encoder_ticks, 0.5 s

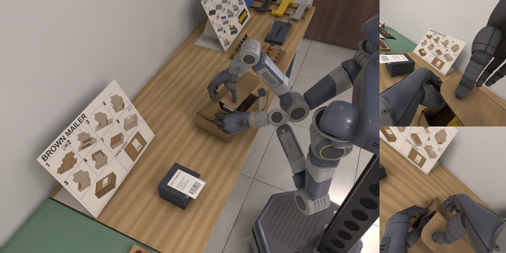R joints -46 60 11 78 -24 -111 13, 495 90 196, -17 -4 -98, 97 18 -18, 70, tips 15 4 124, 21 89 126, 4 90 125, -12 90 121, -28 92 108. L joints 26 -2 -60 118 -57 -69 114, 491 124 128, 82 -26 -51, -38 -92 -14, 0, tips 16 -38 124, 21 -52 126, 4 -50 125, -12 -46 120, -28 -49 109. Torso joints 513. Base. Camera 46 921 1063, 40 -54 -74, -81 -58 -2
1529,2735,2175,2933,1778,785,2201,70,15,4,124,21,89,126,4,90,125,-12,90,121,-28,92,108,2348,2020,1366,3389,1398,1259,3347,0,16,-38,124,21,-52,126,4,-50,125,-12,-46,120,-28,-49,109,513,0,0,2048

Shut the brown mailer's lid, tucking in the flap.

1532,2731,2176,2941,1781,785,2198,70,15,5,124,21,90,126,4,90,125,-12,90,121,-27,92,108,2349,2023,1367,3386,1409,1259,3337,0,14,-64,112,19,-29,114,4,-49,125,-12,-46,120,-28,-49,109,513,0,0,2048
